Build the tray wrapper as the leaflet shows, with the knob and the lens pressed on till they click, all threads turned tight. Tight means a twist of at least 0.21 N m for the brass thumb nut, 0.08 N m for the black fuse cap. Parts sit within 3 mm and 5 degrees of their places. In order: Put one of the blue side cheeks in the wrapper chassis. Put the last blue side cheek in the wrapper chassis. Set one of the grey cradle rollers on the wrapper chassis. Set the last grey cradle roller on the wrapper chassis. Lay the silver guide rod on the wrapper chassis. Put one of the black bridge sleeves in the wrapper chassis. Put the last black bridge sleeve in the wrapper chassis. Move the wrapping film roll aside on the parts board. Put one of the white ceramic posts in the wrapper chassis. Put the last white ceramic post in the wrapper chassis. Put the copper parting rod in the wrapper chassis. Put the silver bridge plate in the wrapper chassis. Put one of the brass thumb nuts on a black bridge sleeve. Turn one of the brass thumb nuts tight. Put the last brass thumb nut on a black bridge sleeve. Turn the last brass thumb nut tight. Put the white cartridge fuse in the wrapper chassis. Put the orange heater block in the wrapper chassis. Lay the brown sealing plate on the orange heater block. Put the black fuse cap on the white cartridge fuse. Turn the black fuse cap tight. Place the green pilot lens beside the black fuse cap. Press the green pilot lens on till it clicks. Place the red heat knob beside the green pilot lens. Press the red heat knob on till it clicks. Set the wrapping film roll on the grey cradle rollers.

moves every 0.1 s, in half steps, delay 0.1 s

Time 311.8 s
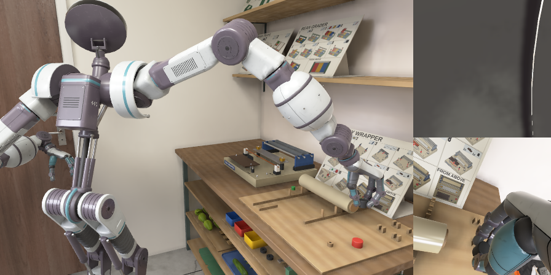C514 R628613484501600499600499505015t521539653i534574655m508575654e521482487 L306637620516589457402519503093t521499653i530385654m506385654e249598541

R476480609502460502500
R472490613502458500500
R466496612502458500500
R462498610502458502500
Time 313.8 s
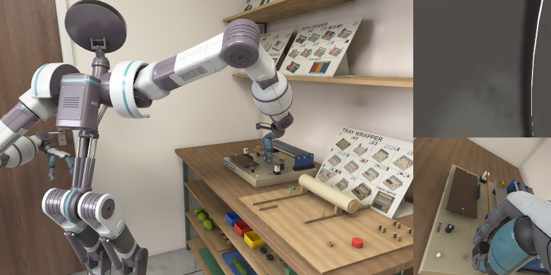C514 R570611592501600499494501600014t521539653i534573655m508575654e526484494 L306637620516589457402519503093t521499653i530385654m506385654e249598541

R433522546502470502500e521524521
R450522531502478502500e517520517
R469520518500488502500e513518511
R483514509500494502500e508512506
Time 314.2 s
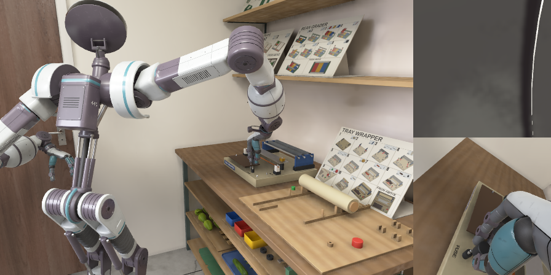C514 R556616602501600500474500597014t521539653i534573655m508575654e531488499 L306637620516589457402519503093t521499653i530385654m506385654e249598541

R494508502
hold
hold
hold
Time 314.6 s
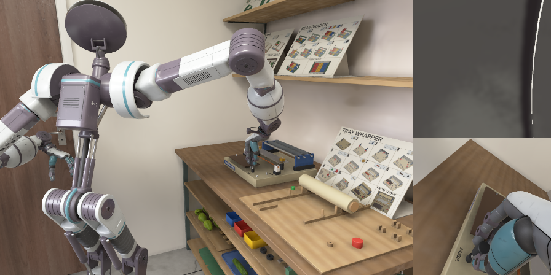C514 R555617602500600500472500596014t521539653i534573655m508575654e532490500 L306637620517589457402520503093t521499653i530385654m506385654e249598541

R500502500
R500504500
R500508498
R500510498
R500512500
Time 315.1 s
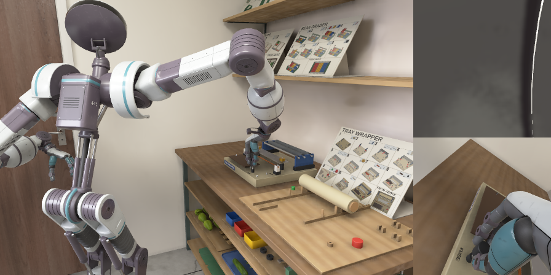C514 R555618602500600500472500596014t521539653i534573655m508575654e532490500 L306637620516589457402520503093t521499653i530385654m506385654e249598541

R500512500
R500510500
R500510500
R500510500
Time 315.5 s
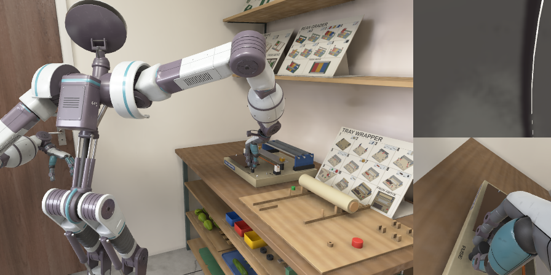C514 R555620602500600500472500596014t521539653i534573655m508575654e533492501 L306637620516589457402519503093t521499653i530385654m506385654e249598541

R500508500
R500506500
R500506500
R500504500
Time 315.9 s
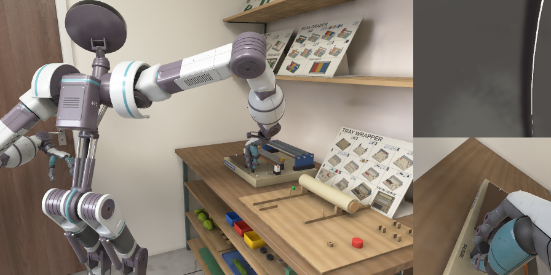C514 R555622602500600500472500596014t521539653i534573655m508575654e533493501 L306637620516589457402520503093t521499653i530385654m506385654e249598541

R500504500
hold
R500502500
hold
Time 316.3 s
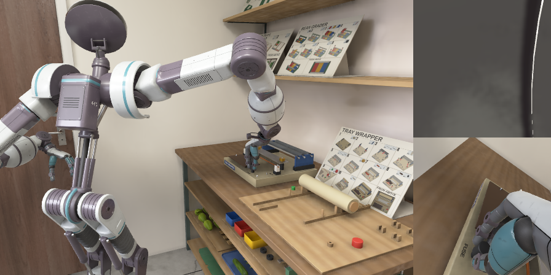C514 R555623602500600500472500596016t521539653i534574655m508575654e534493501 L306637620517589457402520503093t521499653i530385654m506385654e249598541

hold
Rt501507498i499495498m500498499
Rt500499500i500499500m500499500
Ri500501500m500501500
hold
Rt500499500i500501500m500501500
Ri500501500m500502500
Rt500495500i500505500m500506500
Rt500492500i500512499m500510500
Rt500492500i499513499m500510500
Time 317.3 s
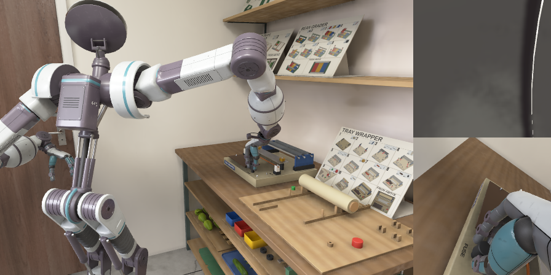C514 R555623602500600500472500596024t521535653i534578655m508580654e534493501 L306637620516589457402519503093t521499653i530385654m506385654e249598541

Rt500496500i499507500m500505500
hold
Ri500499500
R498496506
R495490518
